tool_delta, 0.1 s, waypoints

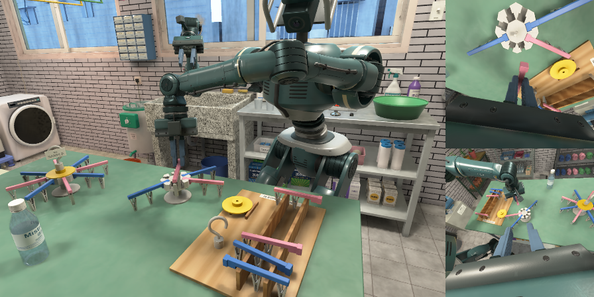R -134 71 1022, -4 62 -79, -100 0 5, 30. L -134 310 690, 1 96 -27, 100 0 2, 9. Base. Camera 462, -1 37 93, 100 4 0

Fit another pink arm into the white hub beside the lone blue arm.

R500500500502500499501 L519463530505500515491 B500500500
